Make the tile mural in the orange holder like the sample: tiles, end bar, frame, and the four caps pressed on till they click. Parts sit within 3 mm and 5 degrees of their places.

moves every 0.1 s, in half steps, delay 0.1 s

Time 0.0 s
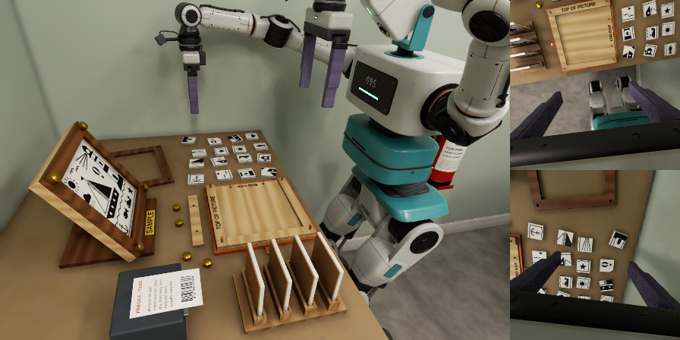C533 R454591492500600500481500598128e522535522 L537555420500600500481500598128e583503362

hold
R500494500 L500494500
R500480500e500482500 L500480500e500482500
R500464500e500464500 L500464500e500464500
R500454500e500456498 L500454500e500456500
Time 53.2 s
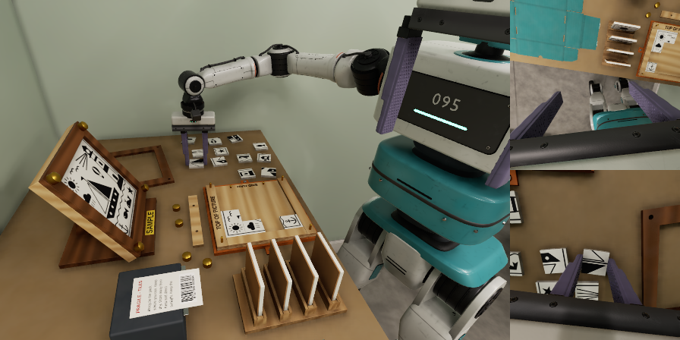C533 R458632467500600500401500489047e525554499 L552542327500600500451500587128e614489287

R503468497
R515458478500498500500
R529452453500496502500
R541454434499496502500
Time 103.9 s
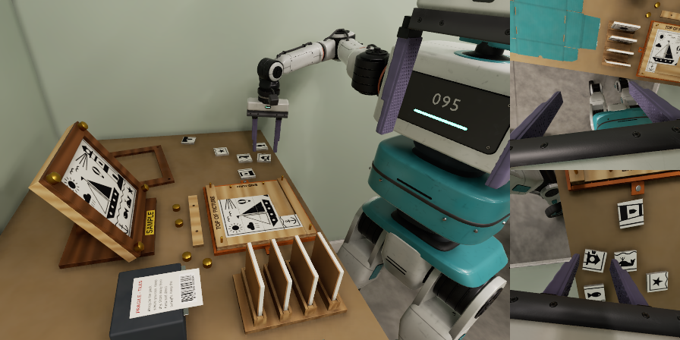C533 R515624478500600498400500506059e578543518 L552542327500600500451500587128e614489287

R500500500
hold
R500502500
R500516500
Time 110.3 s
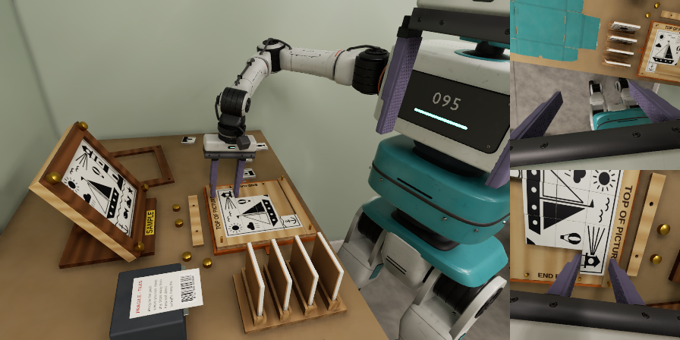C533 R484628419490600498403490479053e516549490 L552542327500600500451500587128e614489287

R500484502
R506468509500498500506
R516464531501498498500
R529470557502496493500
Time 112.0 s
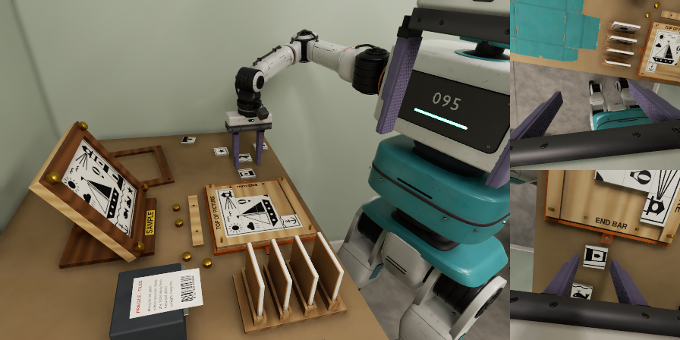C533 R500624453500600500404500472059e545544512 L552542327500600500451500587128e614489287

R500530500
R500532500
R500526500
R500518500
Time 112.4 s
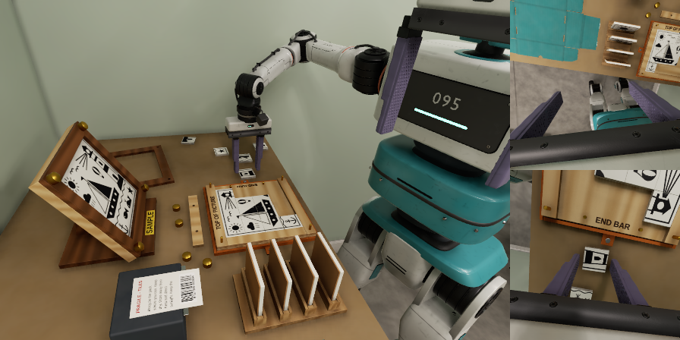C533 R500629453500600500404500472059e544544511 L552542327500600500451500587128e614489287

R500510500
hold
hold
R500500500500500500460
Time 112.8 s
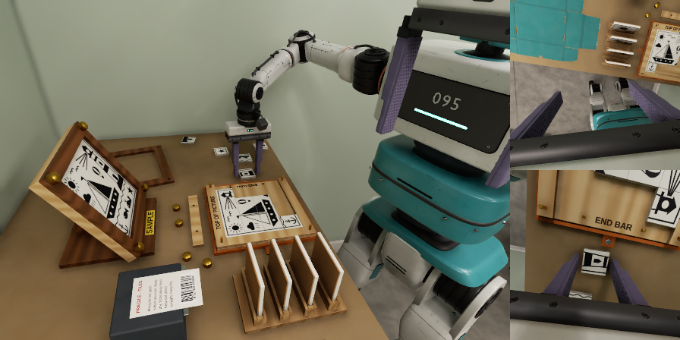C533 R500632453500600500404500472059e543545511 L552542327500600500451500587128e614489287

R500500500500500500460
R500500500500500500460
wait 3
R500500500500500500460
R500500500500500500490
R500498500500500500490
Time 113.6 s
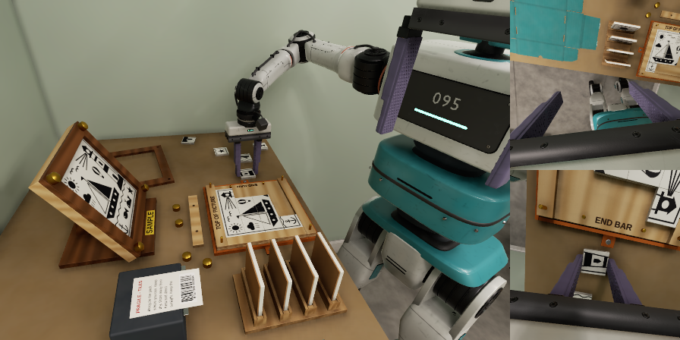C533 R500632453500600500404500472047e543545511 L552542327500600500451500587128e614489287

R500484500500500500490
R499470496500500502500
R498462476501502504500
R494458452499504504500
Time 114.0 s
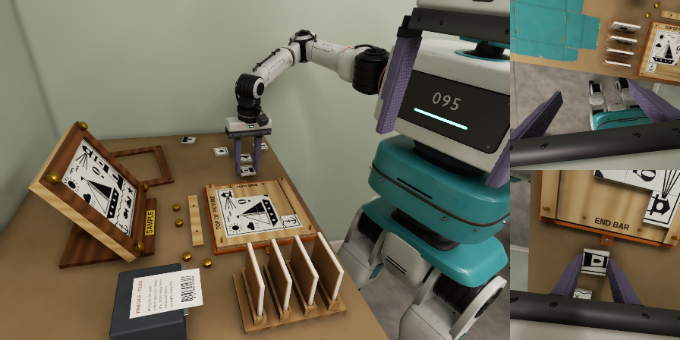C533 R500628452499600500404499473047e544544511 L552542327500600500451500587128e614489287

R492458436499504504500
R492464426499504504500
R492478420498504507500
R491496418498504507500
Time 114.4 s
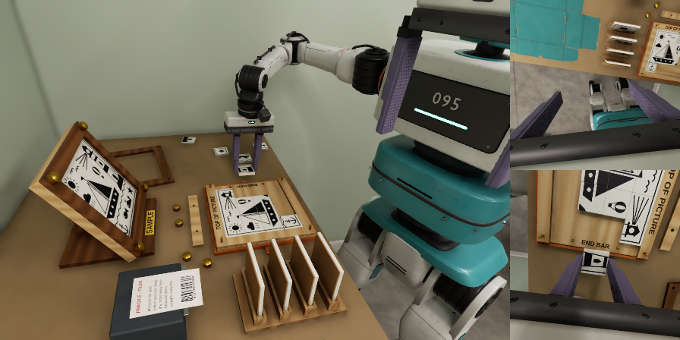C533 R498619437495600499403495476047e535545507 L552542327500600500451500587128e614489287

R493510430498504507500e444504458
R493516448497504505500e461502469
R497510472e482502484
R499504490e495502497
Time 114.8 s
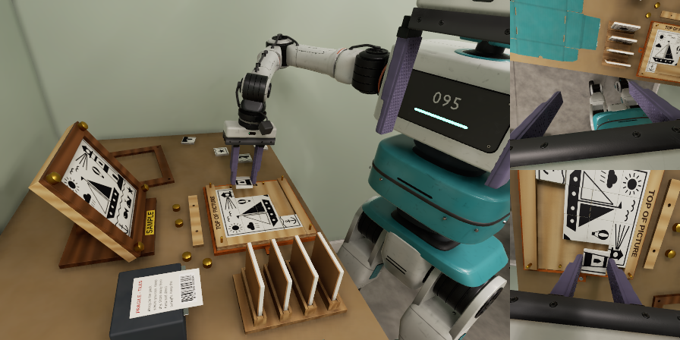C533 R497621424491600498403491479047e523547497 L552542327500600500451500587128e614489287

Re498496500
hold
hold
R500516500500500500504
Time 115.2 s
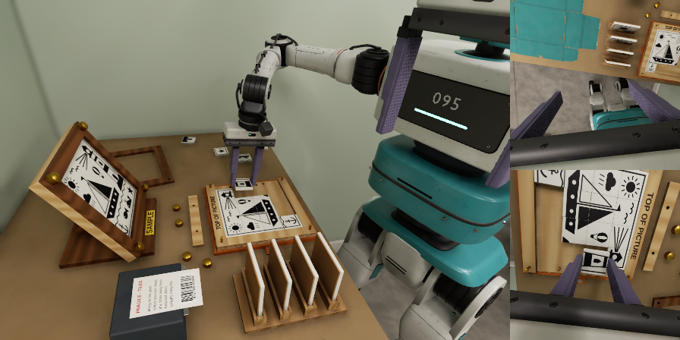C533 R497621423491600498403491479047e523546497 L552542327500600500451500587128e614489287

R500530500498500500500
R500530500
R500522502
R501514498
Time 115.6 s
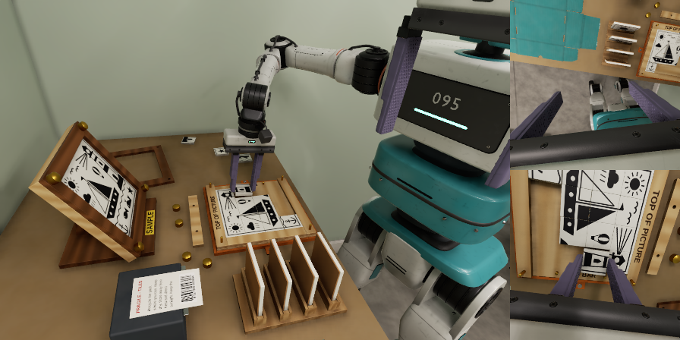C533 R496627423491600497403490479047e523547497 L552542327500600500451500587128e614489287

R501508496
hold
R500500498500500500510
R500500498500500500506
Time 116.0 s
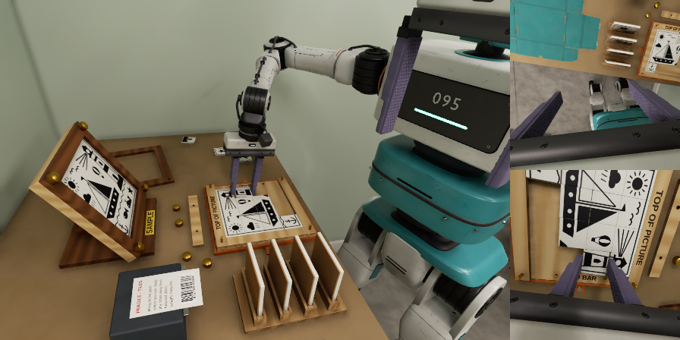C533 R497628423491600497403491479056e522548496 L552542327500600500451500587128e614489287

hold
hold
hold
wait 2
R495500497
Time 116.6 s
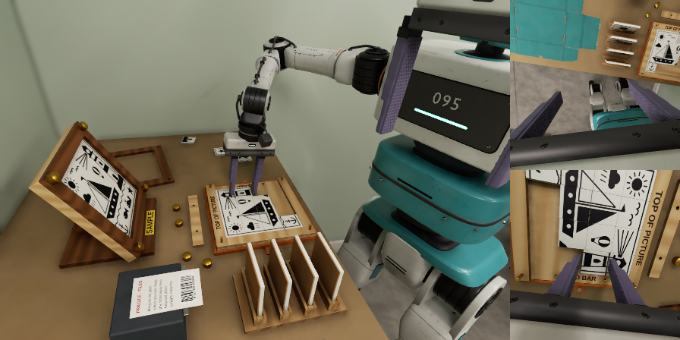C533 R497628422491600497403491479053e522548496 L552542327500600500451500587128e614489287

R491500496
R493500498
hold
hold
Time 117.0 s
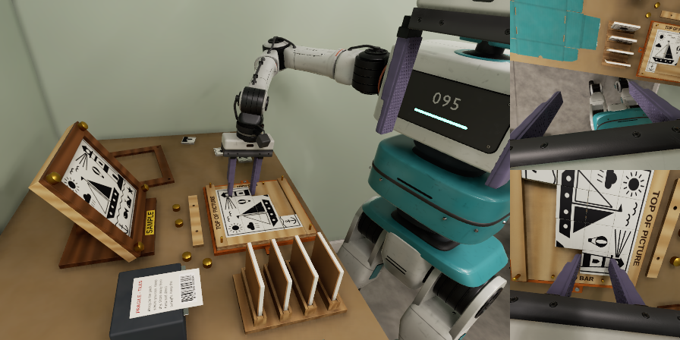C533 R495628422491600497403491479053e521548495 L552542327500600500451500587128e614489287

R500482502
R504468507500500500506
R510464532
R516470562501500498500
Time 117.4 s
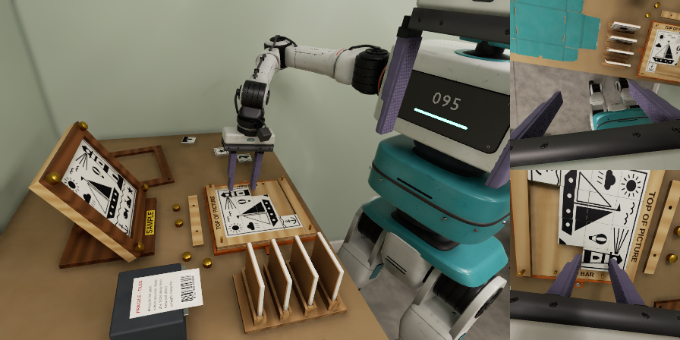C533 R496624423491600497403490479053e522547496 L552542327500600500451500587128e614489287

R519482584
R522494594501498498500
R523500597501498496500
R521500598501500496500
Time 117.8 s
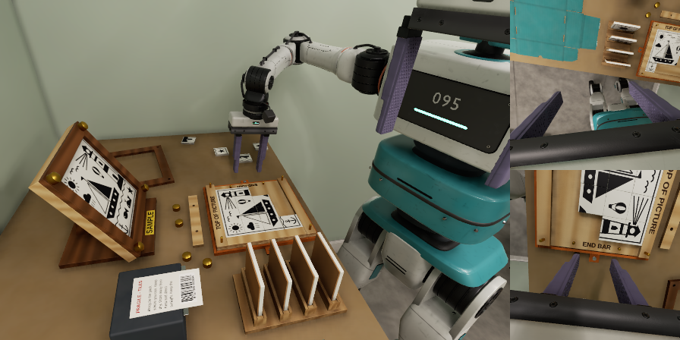C533 R500620442493600498403492478059e538545508 L552542327500600500451500587128e614489287

R520500596e593496534
R523500597503500497500e591498526
R523500597503500495500e585498520
R521502598
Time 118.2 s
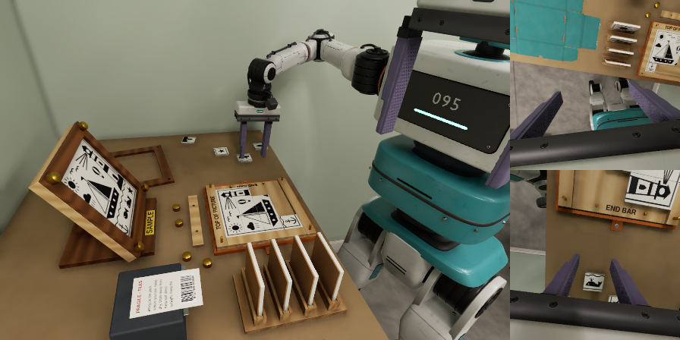C533 R505620464495600498403495478059e559544516 L552542327500600500451500587128e614489287

R520502596501500498500
R521502598503500495500
R521502598
R520506594501498498500e551500497
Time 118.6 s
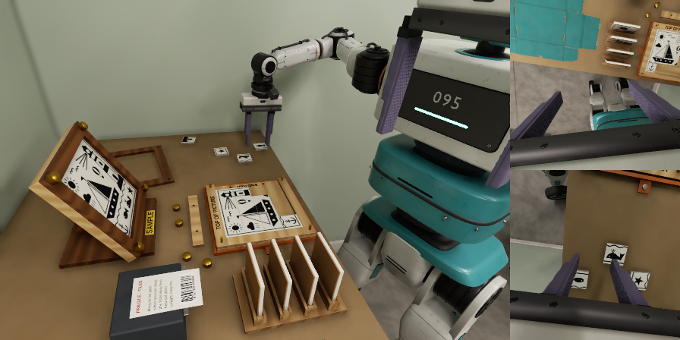C533 R509621485498600499402498478059e576542518 L552542327500600500451500587128e614489287

R518516578501498498500e536502497
R512522557503500497500e520500499
R508516531
hold
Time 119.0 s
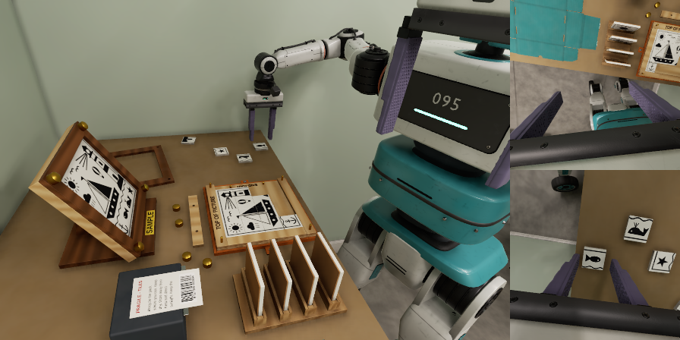C533 R513624500500600500403500477059e584542518 L552542327500600500451500587128e614489287

hold
hold
hold
hold
R498500499
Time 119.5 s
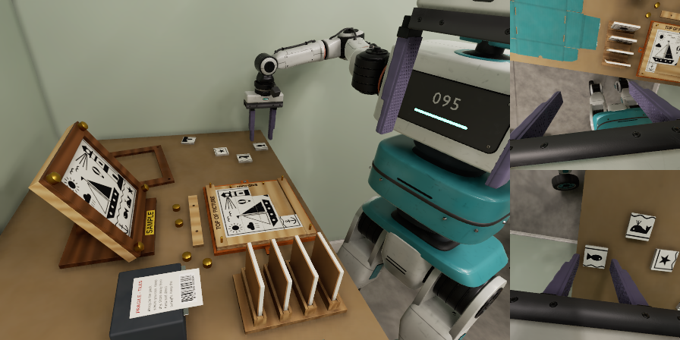C533 R513624501500600500403500477059e585542518 L552542327500600500451500587128e614489287

hold
hold
hold
R500514500
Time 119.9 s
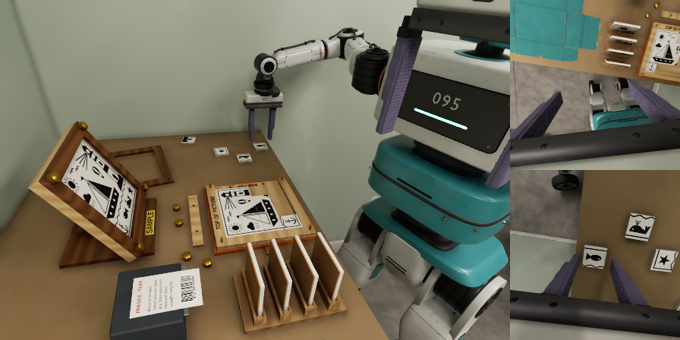C533 R512624500500600501403500477059e584542518 L552542327500600500451500587128e614489287

R500530500
R500532500
R502526501
R500516502
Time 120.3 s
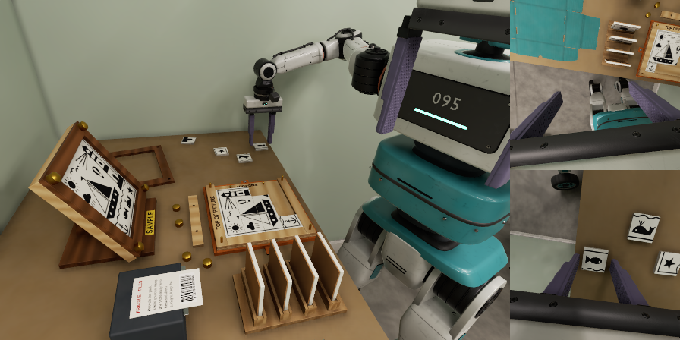C533 R512629500500600500403500477059e583542518 L552542327500600500451500587128e614489287

R500508500
R500504500
R500502500
hold
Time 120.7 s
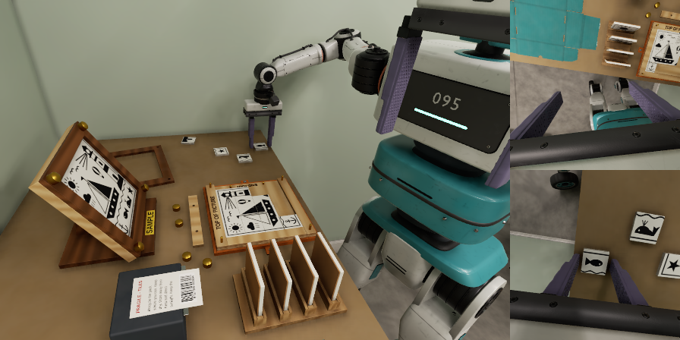C533 R513632501500600501403500477059e583542518 L552542327500600500451500587128e614489287

R500500500498500499460
R500500500498500500460
R500500500500500500460
hold
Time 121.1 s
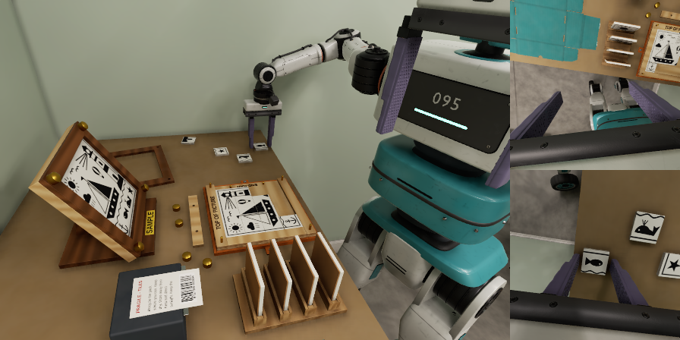C533 R512632501500600500403500477059e583542518 L552542327500600500451500587128e614489287

hold
R500500500500500500490
R500498500500500500490
R500484500500500500490
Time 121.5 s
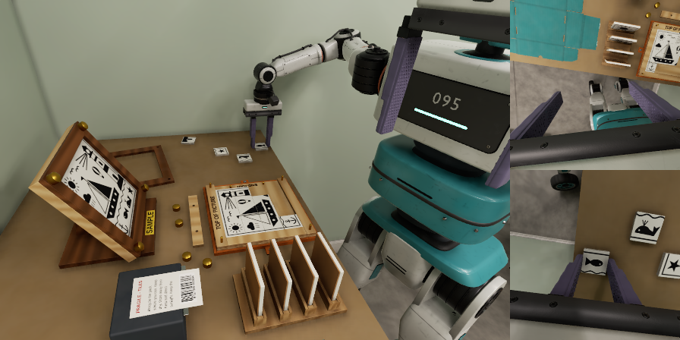C533 R513632501500600500403500477047e582542518 L552542327500600500451500587128e614489287

R500468494500498500500e510502499
R502456468500486498500e500500500
R508450442499472496500e492498500
R508452419497466495500
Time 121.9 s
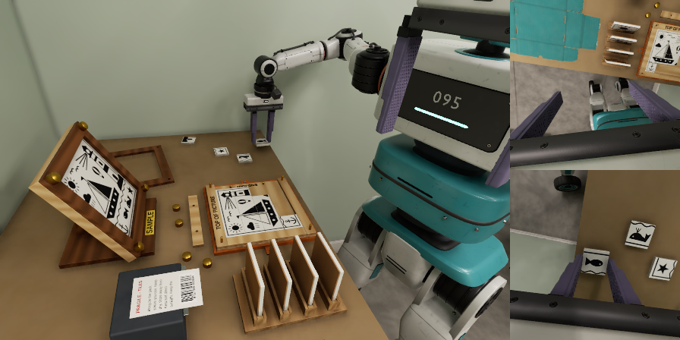C533 R513624496501600500404501470047e583542518 L552541327500600500451500587128e614488287

R511458406497466495500
R512474400497466495500
R513492396497466495500e440504501
R512500392495466495500e427510496
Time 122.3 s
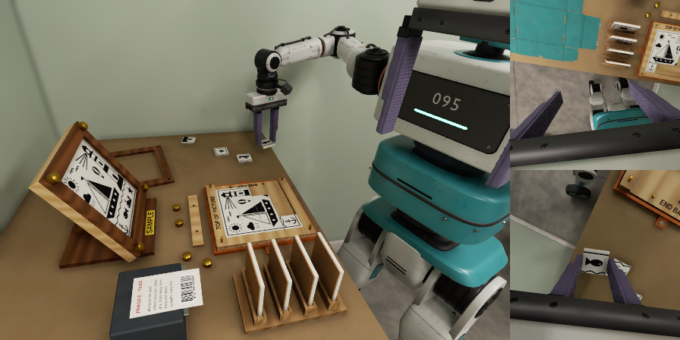C533 R516617476504600499416503446047e576541518 L552542327500600500451500587128e614489287

R512500392495466495500e415512491
R512500394495466495500
R512500394493466496500
R514500393493468496500
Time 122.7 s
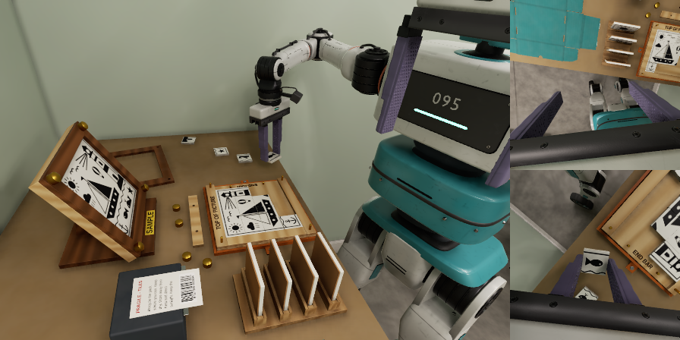C533 R519617452509600498433504426047e558543516 L552542327500600500451500587128e614489287

R512500392493468496500
R512500392493466496500
R512500394493466496500
R512502394493468496500e400508422
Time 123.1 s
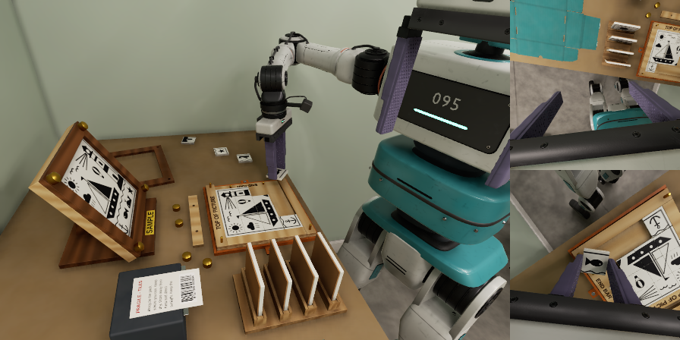C533 R522617428513599496454503411047e534546506 L552542327500600500451500587128e614489287

R513504396491468498500
R511512413491466498500
R508520434491462498500
R504516466488440501500
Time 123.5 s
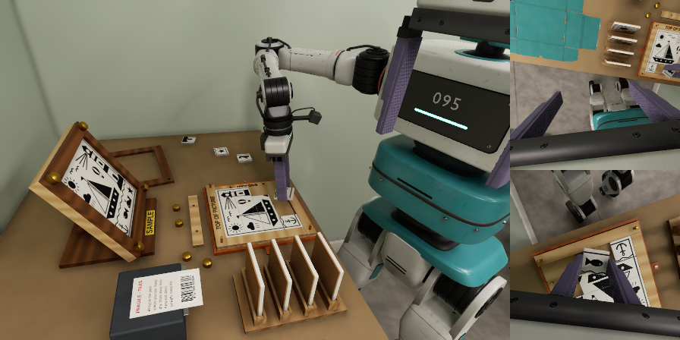C533 R524619408516599495478499402047e515548488 L552542327500600500451500587128e614489287

R501506489484422504500
R500500500488446503500
R499498502496480501500
hold
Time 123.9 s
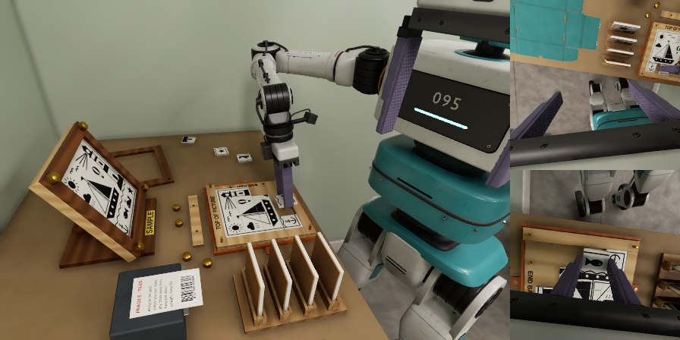C533 R525620405517598494520491402047e512550484 L552542327500600500451500587128e614489287

R500500500
R500502500500502500504
R502516500
R502530500500500498500
R500530500
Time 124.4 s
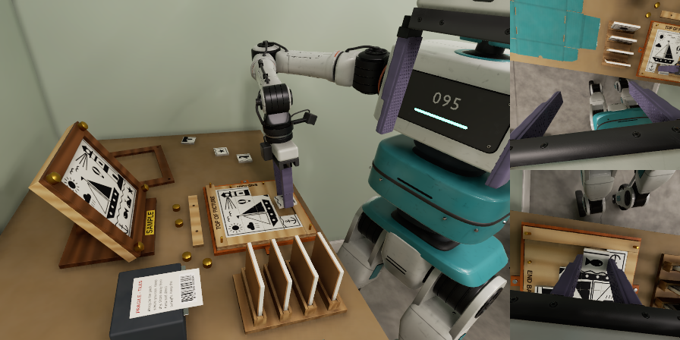C533 R525622405517598494520491402047e512550484 L552542327500600500451500587128e614489287

R500524500
R496514501
R494506500500500502500
R496502499498500509500
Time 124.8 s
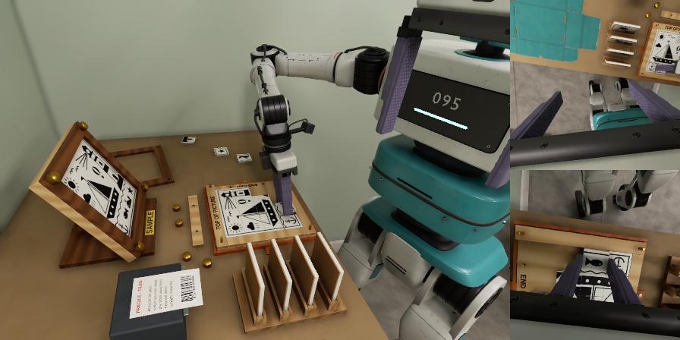C533 R524627405518598494520490403047e512552484 L552542327500600500451500587128e614489287

R498504499496500517500
R498504499495500520500
R498504499495500520500e503492505
hold
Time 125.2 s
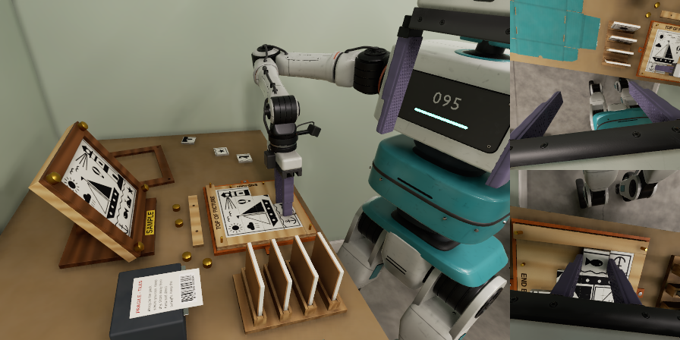C533 R524628405508599492521490403047e513552485 L552542327500600500451500587128e614489287

R498500500499500504510
R498500500500500500506
hold
hold
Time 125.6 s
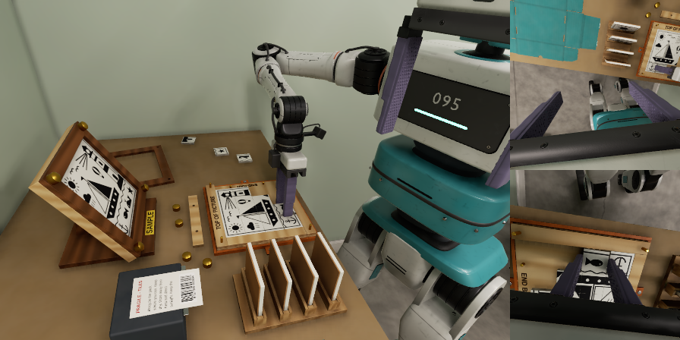C533 R524628405503600491521490403056e513551485 L552542327500600500451500587128e614489287

hold
hold
R500500498
R500500494
R501500489
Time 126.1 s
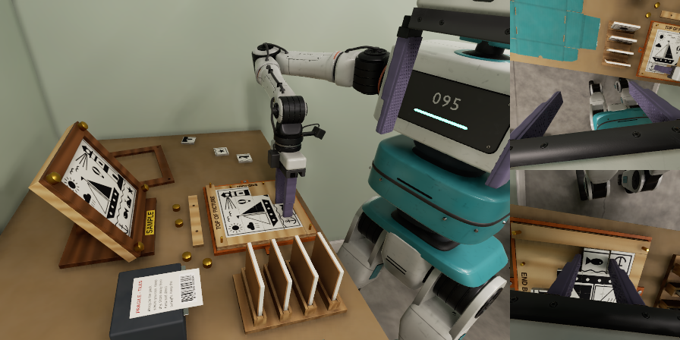C533 R524628405503600491521490403053e513551485 L552542327500600500451500587128e614489287

hold
hold
hold
R500484502
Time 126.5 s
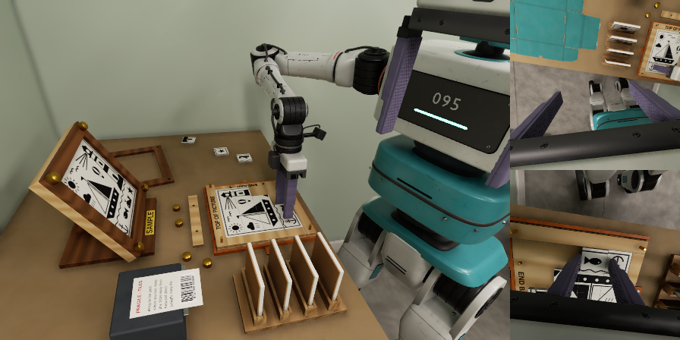C533 R524628404503600491521490403053e512551484 L552542327500600500451500587128e614489287

R498468509500502500506
R490464534504512501500
R480470561509524502500
R473482581513528501500
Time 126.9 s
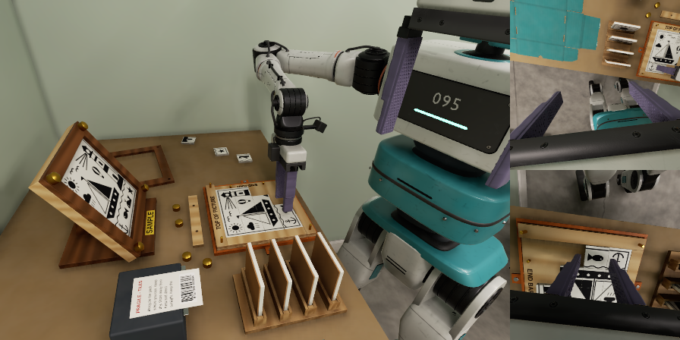C533 R523623407502600492518491402060e514549487 L552542327500600500451500587128e614489287

R469494590513528501500
R466500593511530501500
R466500593511530501500
R468500593513528503500
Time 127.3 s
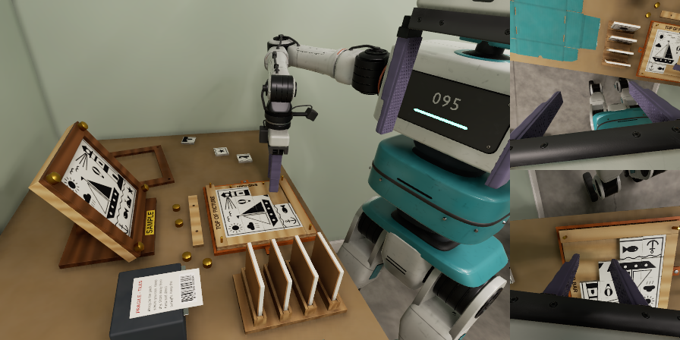C533 R517621426500600499496499400059e526547500 L552542327500600500451500587128e614489287

R468500593514528505500
R466500593512530505500
R468500593512530505500
R468500593512528505500
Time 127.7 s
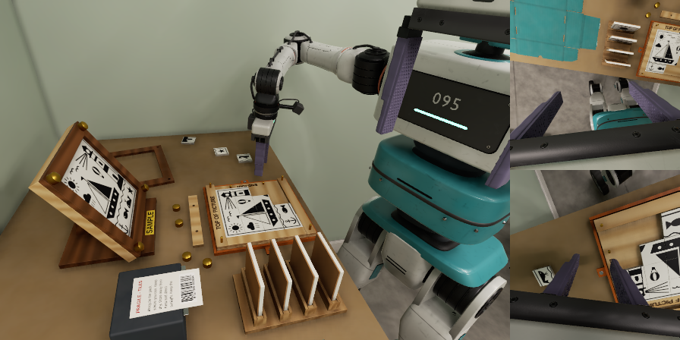C533 R509621446499600508473507404059e540545509 L552542327500600500451500587128e614489287

R466500593512528507500e545498522
R466502593510528508500e543500516
R469506588510528508500e534498512
R475514574510528508500
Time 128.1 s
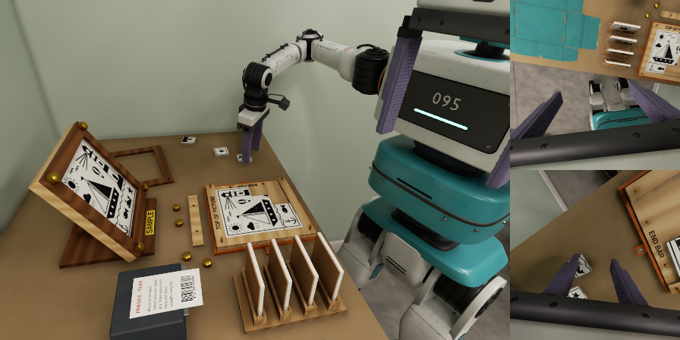C533 R502621467496599516453513413059e550544514 L552542327500600500451500587128e614489287

R479518557511532510500
R489514532506554515500
R496504509499576519500
R500500498497584521500
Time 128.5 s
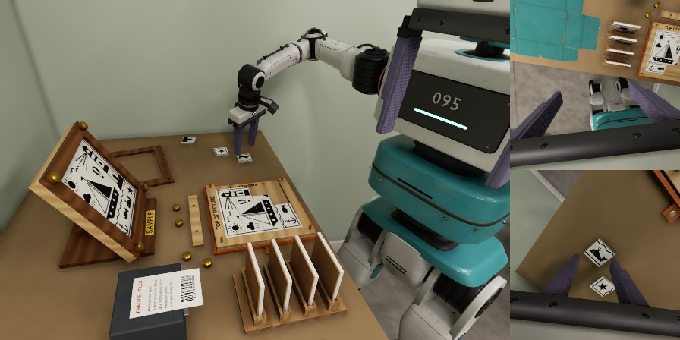C533 R497624479495597523428513432059e553543515 L552542327500600500451500587128e614489287

R500500498497580519500e498506500
R500500498497550513500
hold
hold
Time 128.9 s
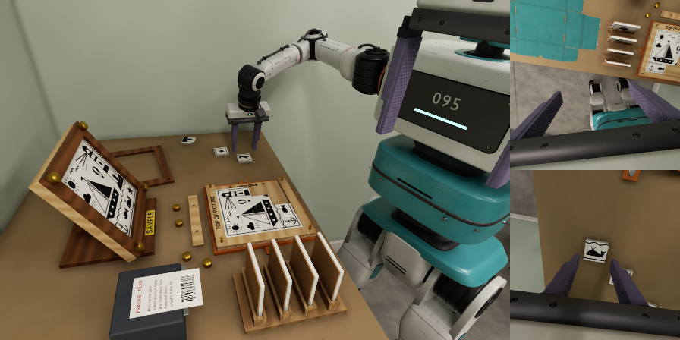C533 R497624479495597523402500478059e554544515 L552542327500600500451500587128e614489287

hold
R502516500
R502530501
R500532500
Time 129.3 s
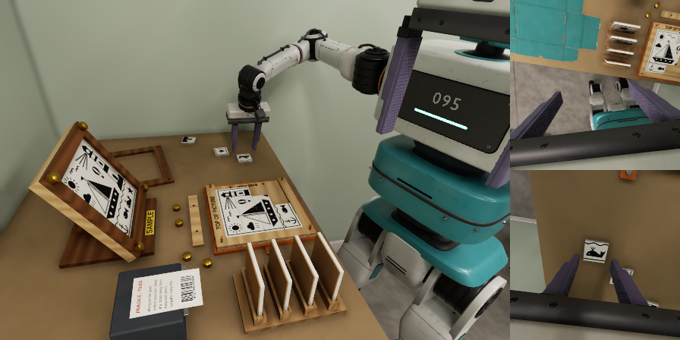C533 R497625479495597523402500479059e553544515 L552542327500600500451500587128e614489287

R500526500
R500518500
R500510500
hold
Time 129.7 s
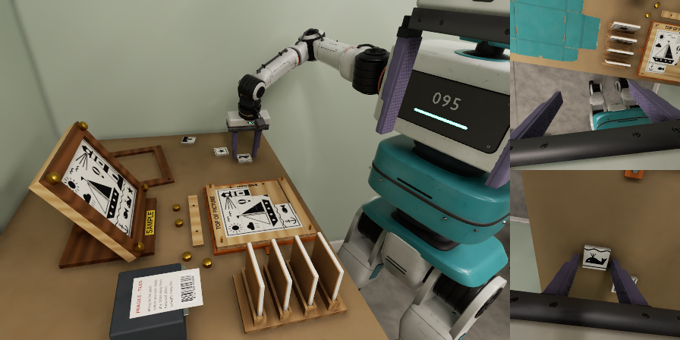C533 R497631479495597523402500478059e552543514 L552542327500600500451500587128e614489287

hold
R500500500500500500460
R500500500500500500460
R500500500500500500460
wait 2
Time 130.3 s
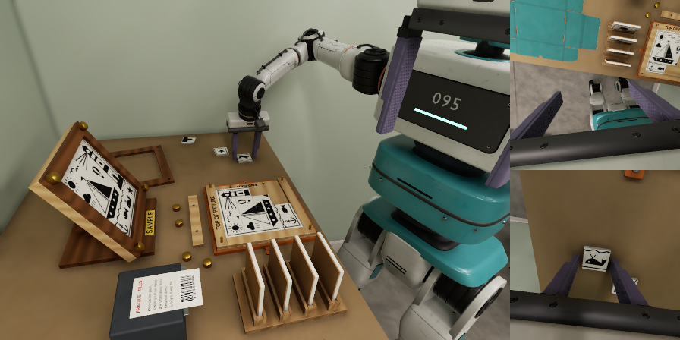C533 R498631479495597523402500478054e552543514 L552542327500600500451500587128e614489287

R500500500500500500460
R500496500500500500490
R500484500500500500490
R501470496500502498490
